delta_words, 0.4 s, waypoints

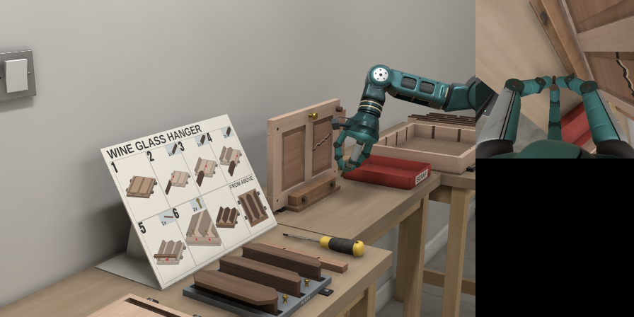R 285 470 1637, -31 92 22, 12 -19 97, 9, tips 0 -14 150, 9 5 151, -12 7 152. Base. Camera 574, 0 26 96, 100 1 0

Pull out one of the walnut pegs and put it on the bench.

R right 19 down 37 away 20 tipnear 9 tipright 13 close 2t500515491i475488481m529486478 B500500500
